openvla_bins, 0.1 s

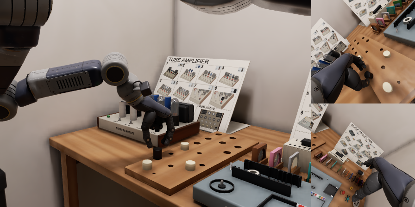R 402 -94 476, 0 98 22, 69 -15 71, 96, tips 15 -12 123, 21 106 124, 4 106 125, -13 107 122, -28 104 102. L 6 106 798, 0 98 22, -85 12 -52, 34, tips 15 -22 124, 24 -71 126, 6 -71 125, -10 -40 66, -22 -39 59. Base. Camera 342, 0 -98 -22

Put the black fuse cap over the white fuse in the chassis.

128 128 128 128 128 128 255 128 128 128 128 128 128 128 128 128 128 128 128 128 128 128 128 128 128 128 128 128 90 128 128 128 128 128 128 128 128 128 128 128 128 128 128 128 128 128 128
